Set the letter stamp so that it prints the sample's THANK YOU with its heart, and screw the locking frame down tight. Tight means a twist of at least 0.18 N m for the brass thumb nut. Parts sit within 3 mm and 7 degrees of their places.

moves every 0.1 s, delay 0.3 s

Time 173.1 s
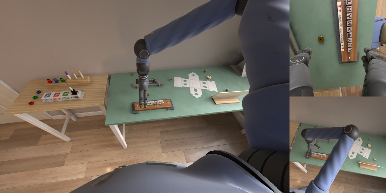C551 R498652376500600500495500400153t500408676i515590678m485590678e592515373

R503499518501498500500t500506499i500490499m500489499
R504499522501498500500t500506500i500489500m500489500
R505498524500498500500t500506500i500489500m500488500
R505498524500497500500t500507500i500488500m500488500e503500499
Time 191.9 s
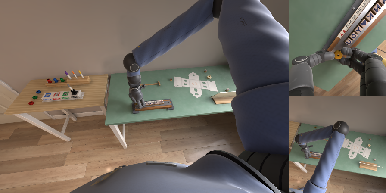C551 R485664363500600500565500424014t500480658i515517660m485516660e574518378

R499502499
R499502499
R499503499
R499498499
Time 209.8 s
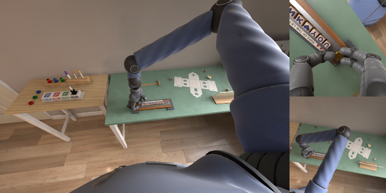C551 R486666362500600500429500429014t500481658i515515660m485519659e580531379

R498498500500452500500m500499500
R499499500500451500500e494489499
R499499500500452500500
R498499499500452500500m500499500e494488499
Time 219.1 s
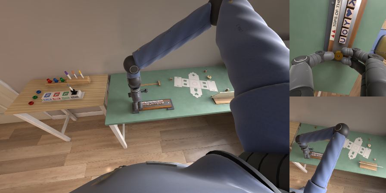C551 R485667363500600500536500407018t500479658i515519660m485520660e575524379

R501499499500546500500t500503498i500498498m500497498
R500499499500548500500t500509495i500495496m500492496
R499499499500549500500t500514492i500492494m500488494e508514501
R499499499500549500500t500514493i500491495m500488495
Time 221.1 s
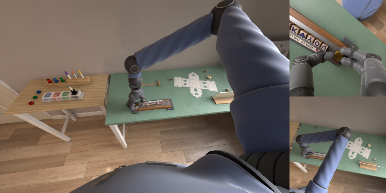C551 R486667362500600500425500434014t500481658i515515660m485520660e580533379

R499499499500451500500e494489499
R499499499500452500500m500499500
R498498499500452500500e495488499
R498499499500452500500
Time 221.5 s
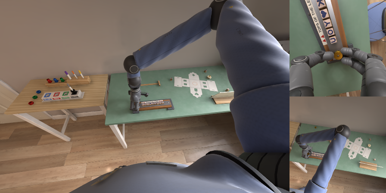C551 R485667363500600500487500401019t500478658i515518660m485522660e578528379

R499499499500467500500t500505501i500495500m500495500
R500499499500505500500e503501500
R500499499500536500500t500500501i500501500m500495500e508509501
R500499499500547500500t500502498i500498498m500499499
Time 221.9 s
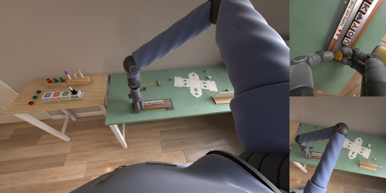C551 R485667363500600500557500418019t500478658i515518660m485521660e574523379

R500500499500549500500t500508495i500493496m500495497e509515501
R501500499501549500500t500514492i500489494m500491494
R500499499501549500500t500515492i500488495m500489494
R500499499500548499500t500510495i500492496m500491496e506513501
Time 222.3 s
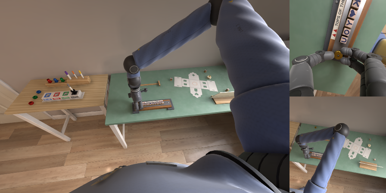C551 R485667363500600500526500403016t500479659i515517660m485517661e576525379

R500499498500547499500t500502499i500498499m500497499
R499499498501547500500t500498500i500501500m500500499e507512501
R499499499500522500500t500496500i500503500m500502500
R499499499500483500500
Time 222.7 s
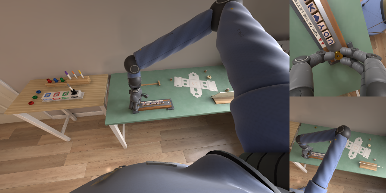C551 R486667363500600500453500412013t500481658i515515660m485518660e579531379

R499499499500460500500e496491499
R499499500500453500500t500501500
R498499500500452500500t500501500
R498498500500452500500i500502500e494488499
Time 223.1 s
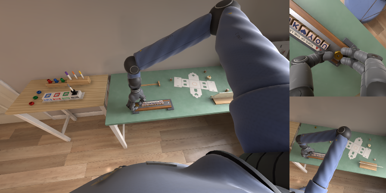C551 R485668362500600500432500427019t500478658i515518660m485520660e580534380

R499499499500451500500
R499499498500451500500e495489499
R498498499500452500500
R498499498500456500500t500500501i500497500m500496500e495490499
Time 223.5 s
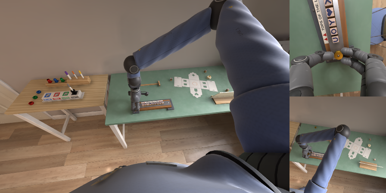C551 R485667363500600500497500400019t500478658i515519660m485520660e577528379

R499499499500489500500i500495500m500495500
R500499499500527500500i500495500m500495500e508507501
R501499499500545500500i500499500m500499500
R500499500501548500500t500506497i500497498m500496497
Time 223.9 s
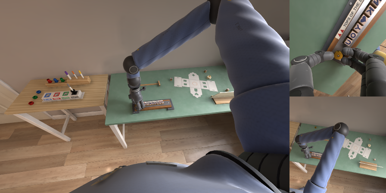C551 R485667363501600500564500423019t500478658i515520660m485520660e573522379

R500499499501549500500t500512494i500494496m500491495e509514501
R500499499500549500500t500515492i500490494m500488493
R500499499500548500500t500512493i500491495m500489494e506512500
R500498498500548500500t500504498i500496498m500495498
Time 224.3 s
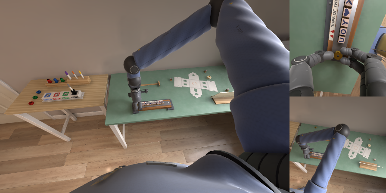C551 R485667363500600500514500401016t500478659i515516660m485517661e577527379

R499498498500547499500t500498500i500500501m500501500
R499499499500535499500t500497500i500502500m500502500e504509501
R499499499500499500500t500497500i500503500m500502500
R499499500500467500500e500492500
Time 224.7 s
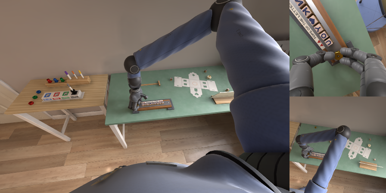C551 R486667362500600500444500417013t500481658i515515659m485517660e580531379

R499499500500454500500
R499499499500452500500t500501500e496489499
R499499499500452500500
R498498499500452500500e494488499
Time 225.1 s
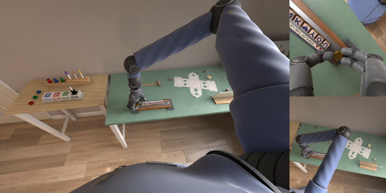C551 R485668363500600500439500421019t500477658i515518660m485519661e579532380

R498499499500451501500
R498498499500451501500e495489498
R499499498500452500500
R499499499500474500500t500500501i500496501m500494500
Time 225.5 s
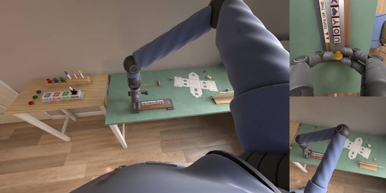C551 R485667363500600500508500400019t500478658i515518660m485519661e576527379

R499499499500513500500
R500499499500540500500i500499500e507510501
R500499500500548500500t500504498i500499498m500498497
R500499500500549499500t500510495i500495496m500494495
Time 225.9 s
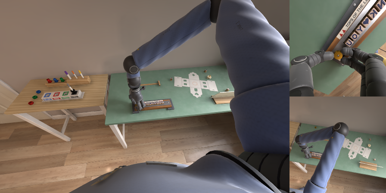C551 R485667363500600500564500423018t500478658i515518660m485518661e574522379

R500499499500549499500t500515492i500490494m500489493e507513501
R500498499501549500500i500490495
R500498498501548500500t500507496i500494497m500493496
R500498498500547500500t500500499i500499499m500499499e506512500
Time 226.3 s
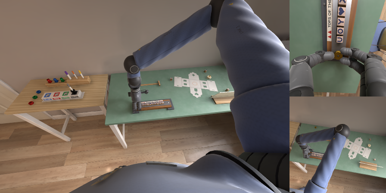C551 R485667363500600500503500400014t500480658i515516659m485517660e577527379

R500498499500544500500t500498500i500501500m500501500
R499498499500515500500t500497500i500502500m500502500
R499499499500477500500i500502500
R499499499500457500500e496490500
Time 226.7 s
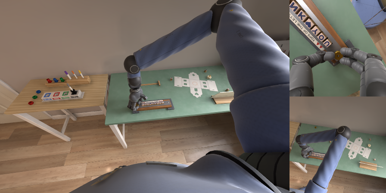C551 R486667362500600500435500424014t500481657i515516659m485517660e580532379

R499499499500452500500
R498499500500452500500e494489499
R498499500500452500500t500501501i500501500m500501500
R499498499500452500500e495489499
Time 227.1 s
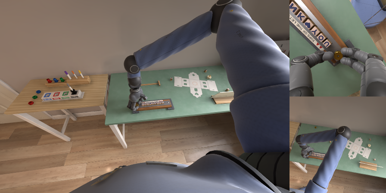C551 R485667362500600500449500414019t500478657i515518659m485519661e579532379

R499498499500451500500t500501500
R498499499500452500500e494489499
R498500498500461500500t500500501i500496501m500494500
R499499498500497500500t500500501
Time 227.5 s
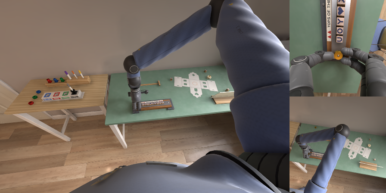C551 R485667363500600500520500402019t500478658i515519659m485520661e576526379

R500498499500532500500i500496501e508508501
R501499500500546500500t500502499i500499499m500499499
R500499500501549500500t500508496i500496497m500495496
R500500499501549500500t500513493i500492495m500490493e508513501
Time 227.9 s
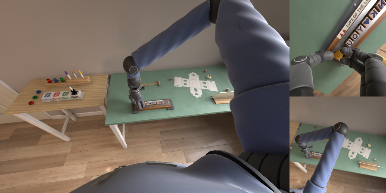C551 R485667363501600500560500420017t500478659i515517660m485517661e574523379

R500499499500549500500t500514493i500490495m500487493
R500498498500548500500i500490495
R500498498500547499500t500514493i500489494m500486493e506512500
R499499499500545499500
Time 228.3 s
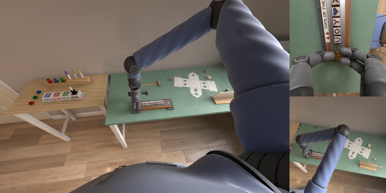C551 R485668363500600500492500400013t500480657i515515659m485517660e577529379

R499499499500529500500
R499499499500511500500
hold
hold
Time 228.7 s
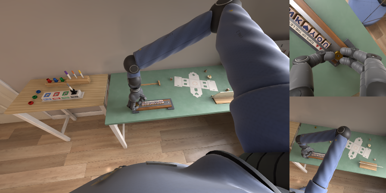C551 R486666362500600500428500430012t500481658i515516660m485516661e580532380

R499499499501504500500t500511494i500491495m500489494
R499499499501505501500t500504498i500496498m500495498
R499499499500487501500t500499500i500501500m500501500e500496499
R499499500500465500500t500498500i500502500m500502500
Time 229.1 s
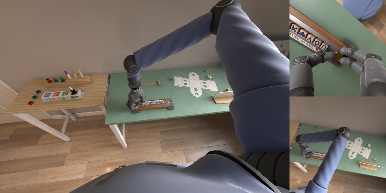C551 R486666362501600500422500438012t500481658i515516660m485516661e580534380

R499499500500455500500t500497500i500504500m500503500
R499499499500453500500i500503500e495490499
R499499499500451500500
R498498499500451500500
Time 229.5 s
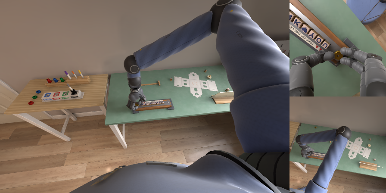C551 R485667363500600500437500422016t500479658i515517660m485518661e579532379

R498499499500452500500t500501500i500501500m500502500e493489499
R499499499500452500500
R498498499500452500500e494488499
R499499498500467500500t500500501i500495500m500494499
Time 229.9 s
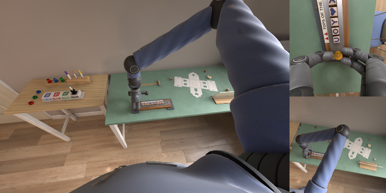C551 R485667363500600500505500400020t500477658i515520660m485520661e577528379

R499499499500505500500
R500499499500536500500i500495500e509511501
R501499500500547500500i500499500m500499500
R500499499501549500500t500506497i500497498m500497498
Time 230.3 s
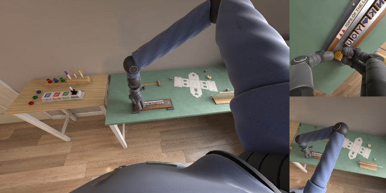C551 R485667363500600500564500423019t500478658i515519660m485520661e574522379

R500499499501548500500t500511494i500493496m500491495e508512501
R500499499500548499500t500515492i500490494m500487493
R500499499500549499500t500509495i500493496m500490495
R500499499500548500500t500501500i500498499m500497499e508512500
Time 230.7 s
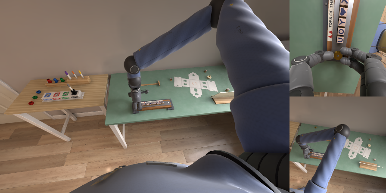C551 R485667363500600500507500400016t500478659i515515660m485517661e577528379

R499498498500546500500t500497501i500501500m500501500
R499498499500522500500t500496501i500503500m500503500
R499499500500484500500
R499499500500460500500t500498500e495490499
